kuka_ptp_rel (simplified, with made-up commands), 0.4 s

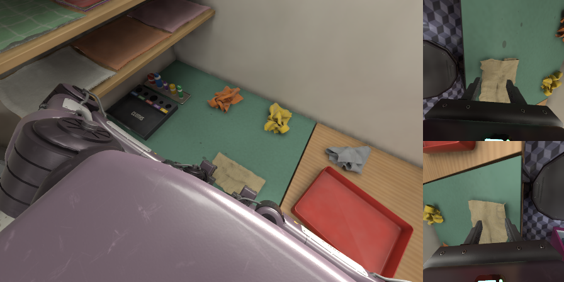R joints 31 25 -91 112 -31 -86 32, 300 16 76, 48 0 -88, -88 0 -48, 50. L joints 32 65 -103 129 21 -62 -13, 301 179 76, 48 0 -88, 88 0 48, 58. Torso joints 854. Base. Head 35 59. Camera 109 40 749, 42 29 -86, 57 -82 0

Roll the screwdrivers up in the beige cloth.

R: PTP_REL {A1 -14.14, A2 -1.21, A3 20.87, A4 -0.47, A5 -6.00, A6 -0.02, A7 -13.15}
R: GRIP(91.7)
L: PTP_REL {A1 -4.78, A2 -0.92, A3 24.26, A4 -1.21, A5 -49.20, A6 2.52, A7 33.19}
L: GRIP(91.9)
